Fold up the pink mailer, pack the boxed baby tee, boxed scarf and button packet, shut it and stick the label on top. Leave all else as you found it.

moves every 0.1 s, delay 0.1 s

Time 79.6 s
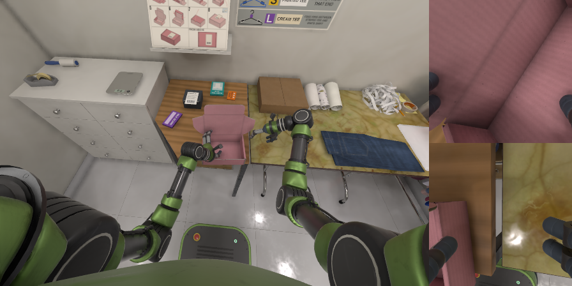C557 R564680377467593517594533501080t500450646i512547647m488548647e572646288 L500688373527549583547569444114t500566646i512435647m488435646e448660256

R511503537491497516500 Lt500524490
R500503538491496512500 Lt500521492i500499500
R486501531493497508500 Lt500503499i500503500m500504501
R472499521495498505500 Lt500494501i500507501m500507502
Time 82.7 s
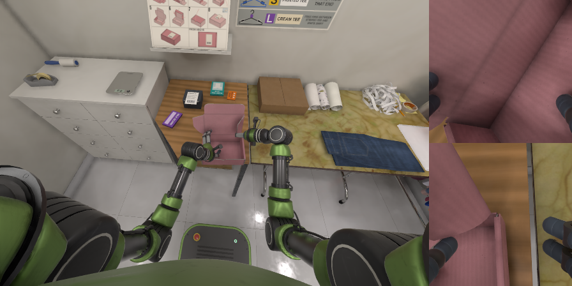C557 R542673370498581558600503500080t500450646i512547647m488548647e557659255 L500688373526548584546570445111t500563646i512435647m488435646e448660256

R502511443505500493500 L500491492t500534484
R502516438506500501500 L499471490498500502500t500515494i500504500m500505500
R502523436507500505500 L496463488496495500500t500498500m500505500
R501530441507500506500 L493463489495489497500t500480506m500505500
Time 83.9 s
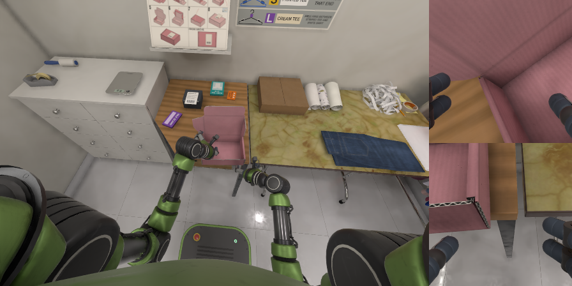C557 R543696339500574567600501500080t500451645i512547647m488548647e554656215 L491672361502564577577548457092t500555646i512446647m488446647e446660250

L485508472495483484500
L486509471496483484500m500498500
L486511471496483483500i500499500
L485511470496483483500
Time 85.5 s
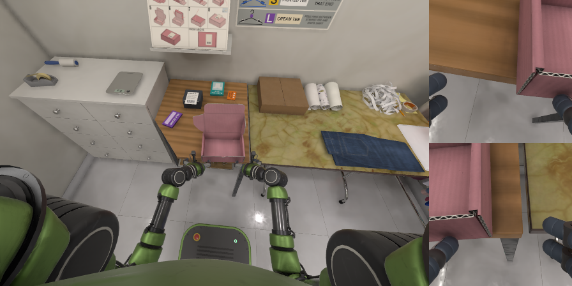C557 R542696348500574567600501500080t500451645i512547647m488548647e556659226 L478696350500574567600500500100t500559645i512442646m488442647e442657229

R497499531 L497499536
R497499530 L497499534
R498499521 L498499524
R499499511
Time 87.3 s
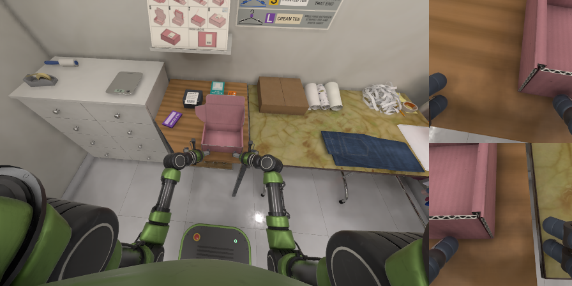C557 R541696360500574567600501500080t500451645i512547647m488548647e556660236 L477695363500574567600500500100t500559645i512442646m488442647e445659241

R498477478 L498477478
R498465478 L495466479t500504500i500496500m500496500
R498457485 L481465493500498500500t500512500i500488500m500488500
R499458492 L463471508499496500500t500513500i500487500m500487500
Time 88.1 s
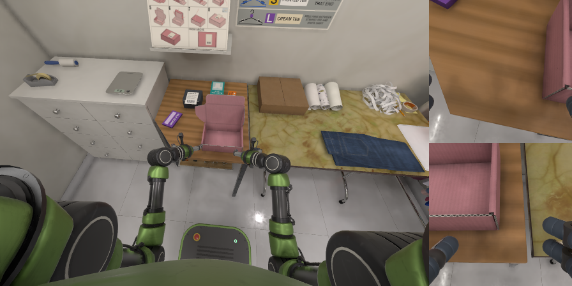C557 R540678353500574567600501500080t500451645i512547647m488548647e556659232 L462680362497575566600499505126t500573645i512428646m488428646e446659240

L444479523499493501500
L443479524499493501500
L444479524499493501500
L444479524499493500500
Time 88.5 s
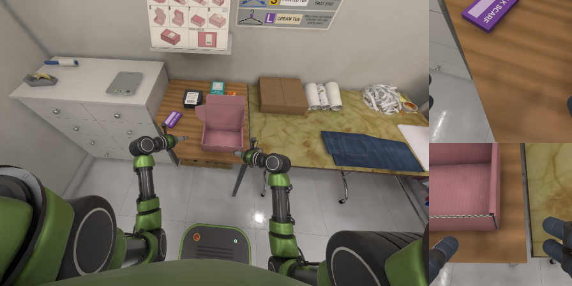C557 R540678353500574567600501500080t500451645i512547647m488548647e556659232 L440673371491576565599500514126t500573646i512428647m488428646e445660255

L444479523499493500500
L444479523499493500500
L444478524499493501500
L447479523500493501500
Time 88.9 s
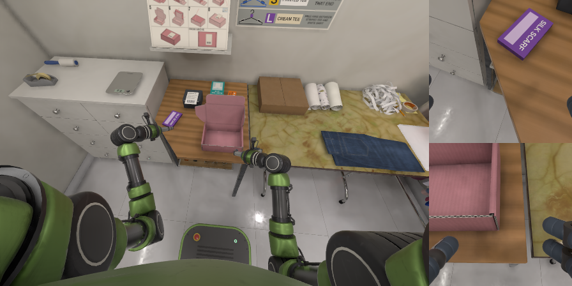C557 R540678353500574567600501500080t500451645i512547647m488548647e556659232 L424667378487576563598499520126t500573646i512428647m488428646e441658265

L462485516
L480492507
L494497501500499500500
hold
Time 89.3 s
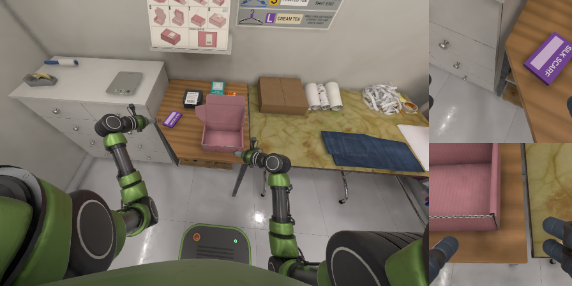C557 R540678353500574567600500500080t500451645i512547647m488548647e556659232 L409662385483576562597500526126t500573646i512428647m488428646e435656274

hold
hold
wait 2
L501498498
hold
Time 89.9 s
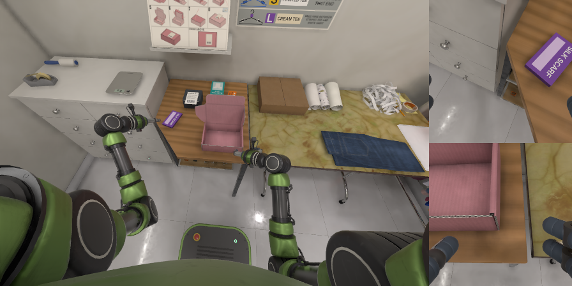C557 R540678353500574567600501500080t500451645i512547647m488548647e556659232 L409662385483577562596500526126t500573646i512428647m488428646e435656275

hold
hold
hold
B500503496
B499509489
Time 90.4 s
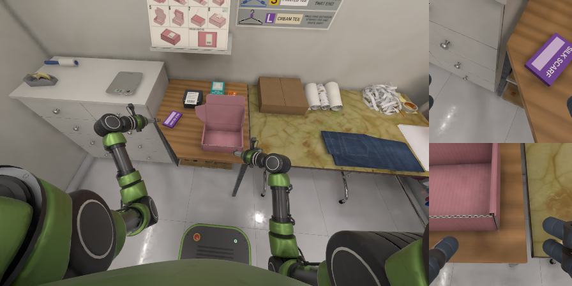C557 R540678353500574567600501500080t500451645i512547647m488548647e556659232 L409661385483577562596500526126t500573646i512428647m488428646e435656274

B498516480
B497523473
B497530465
B496537457
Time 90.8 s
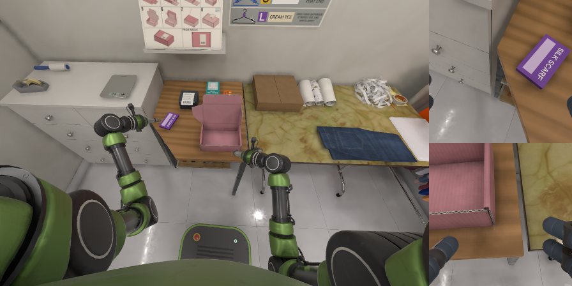C557 R540678353500574567600501500080t500451645i512547647m488548647e556659232 L409661385483576562596500526126t500573646i512428647m488428646e434656275

B496542450
B496547443
B496552437
B496557432
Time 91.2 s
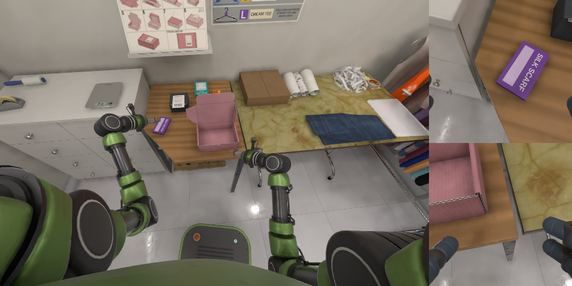C557 R540678353500574567600501500080t500451645i512547647m488548647e556659232 L409661385483576562596500526126t500573646i512428647m488428646e434656275

B496561427
B496565423
B496567419
B496570417
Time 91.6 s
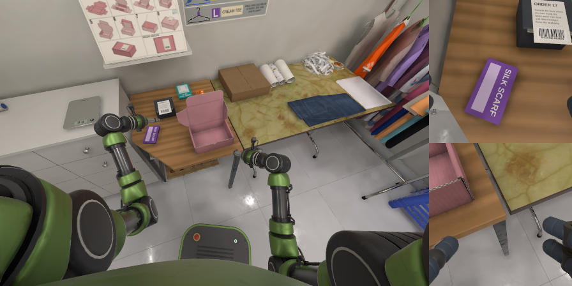C557 R540678353500574567600501500080t500451645i512547647m488548647e556659232 L409661385483576562596500526126t500573646i512428647m488428646e435656275

B496571415
B496572413
B496572413
B496572414
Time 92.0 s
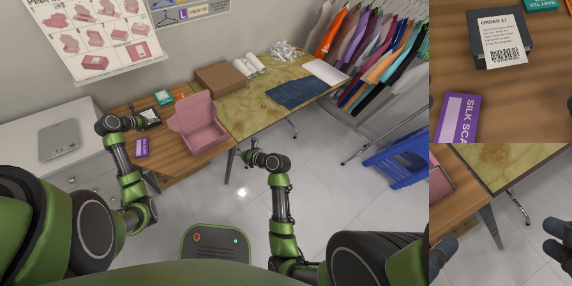C557 R540678353500574567600501500080t500451645i512547647m488548647e556659233 L409661385483577562596500526126t500573646i512428647m488428646e435656275

B496571415
B496569417
B496567420
B496563424
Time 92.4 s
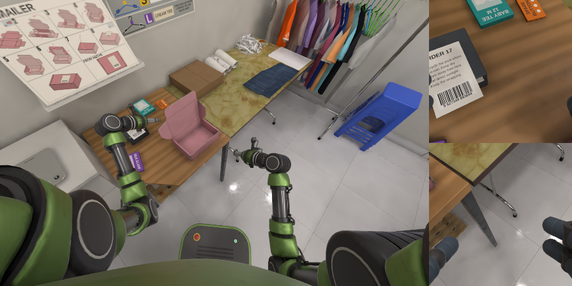C557 R540678353500574567600500500080t500451645i512547647m488548647e557659232 L409662385483577562596500526126t500573646i512428647m488428646e435656275

B496560428
B496555433
B496551439
B496545445
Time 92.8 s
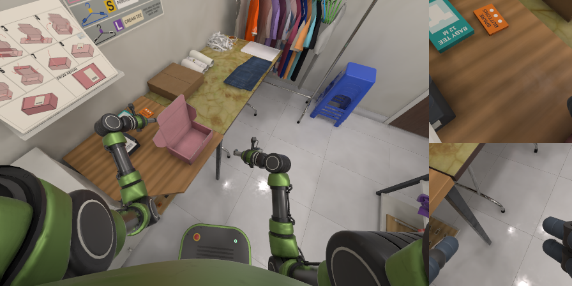C557 R541678353500574567600500500080t500451645i512547647m488548647e557659232 L410662385483577562596500526126t500573646i512428647m488428646e435656275

B496540452
B497534459
B497528467
B498521475
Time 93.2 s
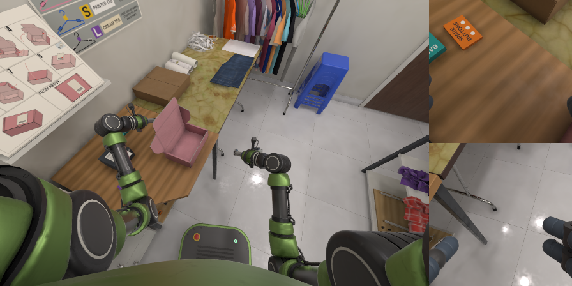C557 R541678353500574567600500500080t500451645i512547647m488548647e557659232 L410662385483577562596500526126t500573646i512428647m488428646e436656275

B498514483
B499507491
L502499499
hold
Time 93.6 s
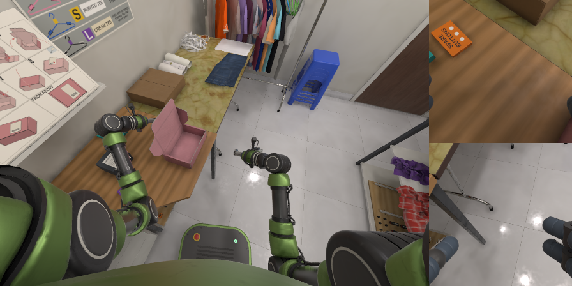C557 R541678353500574567600500500080t500451645i512547647m488548647e557659232 L410662385483577562596500526126t500573646i512428647m488428646e435656275

hold
hold
hold
hold
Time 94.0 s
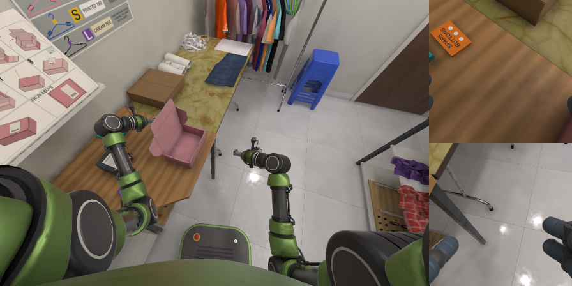C557 R540678353500574567600501500080t500451645i512547647m488548647e556659232 L409662385483577562596500526126t500573646i512428647m488428646e435656274

hold
L498500499500499500500
L485508501498492499500
L470517504496485498500
L459523506495479497500
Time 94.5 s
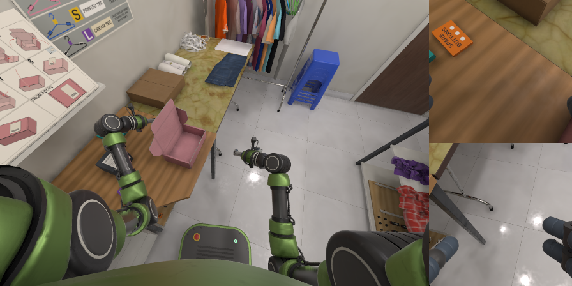C557 R540678353500574567600501500080t500451645i512547647m488548647e556659232 L407663385481577560595499531126t500573646i512428647m488428646e434656275

L454526507494477496500
L453526507494477496500
L453526506494476496500
L453525506494476497500
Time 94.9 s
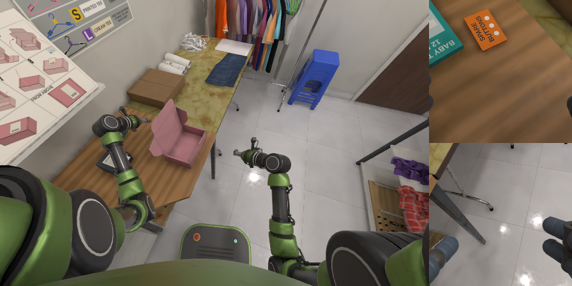C557 R540678353500574567600501500080t500451645i512547647m488548647e556659232 L391672387471583548584498554126t500573646i512428647m488428646e431654279

L453526506494476497500
L453526507494477497500
L453526507494477497500
L453526507494477497500
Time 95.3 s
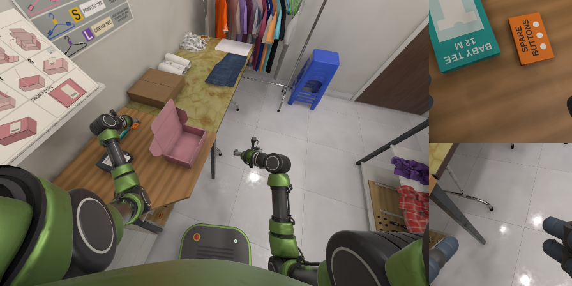C557 R540678353500574567600501500080t500451645i512547647m488548647e556659232 L375682389463587533566500575126t500573646i512428647m488428646e426650286

L453525507495476497500
L453526507495476497500
L455524506495478497500
L468517504496484498500
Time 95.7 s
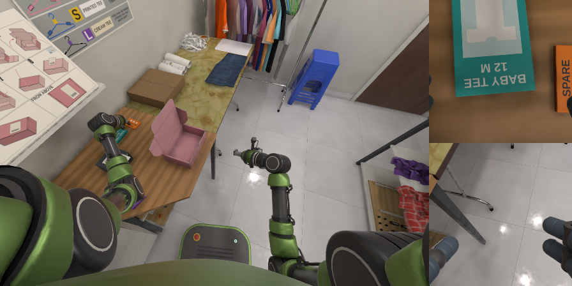C557 R540678353500574567600500500080t500451645i512547647m488548647e556659232 L359691391460590516543503590126t500573646i512428647m488428646e418643295

hold
L496501500
hold
hold
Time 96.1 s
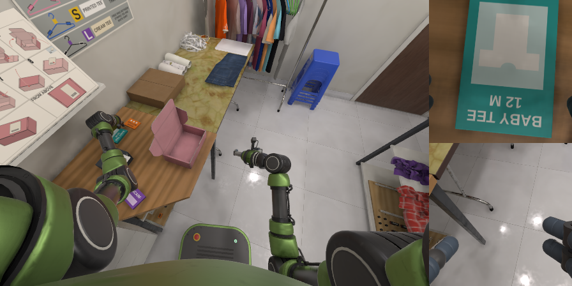C557 R540678352500574567600500500080t500451645i512547647m488548647e557659231 L353695392460591509533505594126t500573646i512428647m488428646e416641298

hold
hold
L492504505t500496500i500504500m500505500
L484508510t500495500i500505500
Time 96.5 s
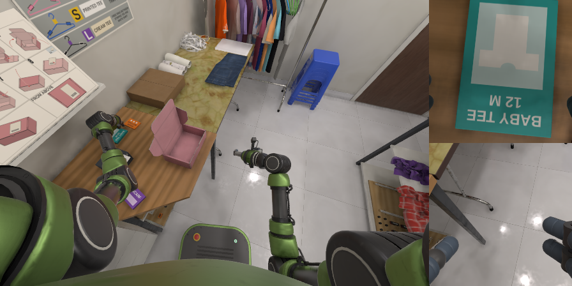C557 R540678352500574567600500500080t500451645i512547647m488548647e556659232 L352695393460591509534505594126t500573646i512429647m488429647e415640298

L478511512i500505500m500505500
L479511510t500496500i500504500m500504500
L483509507t500498500i500501500m500502500
L488506504t500492502i500506501m500506501
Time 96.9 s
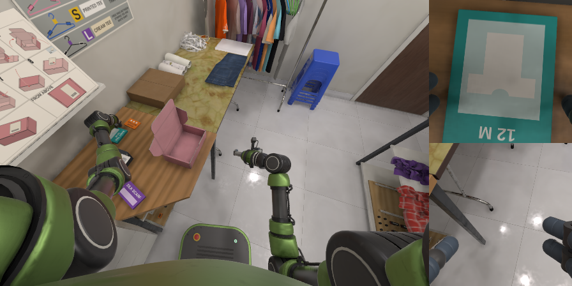C557 R540678352500574567600500500080t500451645i512547647m488548647e557659231 L345699396460591509534505594115t500567646i512435647m488435647e410633304

L493502502t500498500i500502500m500502500
L497502499t500491502i500507501m500507501
Lt500484503i500511502m500511502
Lt500480503i500513502m500513502
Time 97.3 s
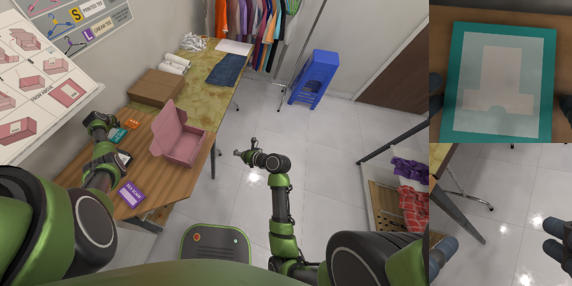C557 R540678353500574567600501500080t500451645i512547647m488548647e556659232 L343699398460591510534504594105t500563647i512441648m488441647e407631306

Lt500482501i500511501m500512501
Lt500486500i500509500m500510500
Lt500487500m500511500
Lt500485500i500511500m500512500
Li500512500m500513500
Lt500484500
hold
